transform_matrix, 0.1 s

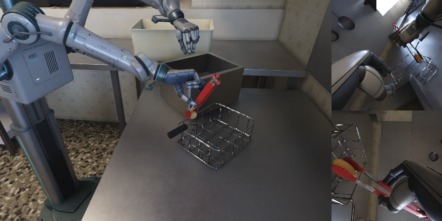R 759 60 228, 75 -30 -58, 51 83 23, 25, tips 14 25 122, 24 65 122, 7 64 122, -7 28 64, -17 31 56. L 633 291 308, 28 -14 -95, -78 55 -31, 27, tips 15 -27 122, 23 -68 123, 6 -69 123, -8 -31 78, -18 -32 70. Camera 925 -547 592, -36 76 -55, 91 42 -2
right matrix: -0.417 0.507 0.754 0.759 0.470 0.831 -0.298 0.060 -0.778 0.230 -0.585 0.228; gripper: 0.025; thumb: 0.014 0.025 0.122; index: 0.024 0.065 0.122; middle: 0.007 0.064 0.122; ring: -0.007 0.028 0.064; little: -0.017 0.031 0.056
left matrix: -0.560 -0.778 0.285 0.633 -0.827 0.546 -0.135 0.291 -0.051 -0.311 -0.949 0.308; gripper: 0.027; thumb: 0.015 -0.027 0.122; index: 0.023 -0.068 0.123; middle: 0.006 -0.069 0.123; ring: -0.008 -0.031 0.078; little: -0.018 -0.032 0.070

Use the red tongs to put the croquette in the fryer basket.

right matrix: -0.424 0.416 0.805 0.778 0.396 0.884 -0.248 0.088 -0.815 0.213 -0.539 0.200; gripper: 0.010; thumb: 0.016 0.039 0.118; index: 0.022 0.059 0.121; middle: 0.006 0.057 0.120; ring: -0.008 0.029 0.063; little: -0.016 0.031 0.057
left matrix: -0.561 -0.777 0.285 0.632 -0.826 0.547 -0.136 0.291 -0.050 -0.312 -0.949 0.309; thumb: 0.015 -0.026 0.122; middle: 0.007 -0.069 0.122; little: -0.018 -0.032 0.071
